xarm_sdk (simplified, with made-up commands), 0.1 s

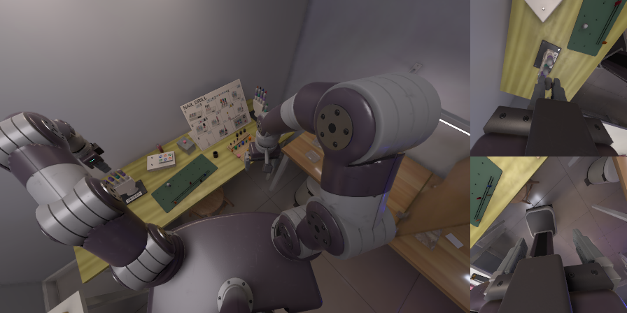R 316 -149 1115, 0 0 -100, 0 -100 0, 94. L 428 483 1052, 0 0 -100, -73 -68 0, 17. Base. Camera 11 -8 1676, 54 -8 -84, -14 -99 0
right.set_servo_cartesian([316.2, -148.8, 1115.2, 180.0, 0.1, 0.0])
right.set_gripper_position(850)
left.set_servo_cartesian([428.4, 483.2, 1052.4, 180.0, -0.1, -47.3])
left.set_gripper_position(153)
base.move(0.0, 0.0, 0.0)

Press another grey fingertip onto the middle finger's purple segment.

right.set_servo_cartesian([316.4, -149.0, 1115.1, 180.0, 0.1, 0.0])
left.set_servo_cartesian([421.8, 502.5, 1053.7, 179.8, -0.2, -56.9])
left.set_gripper_position(0)
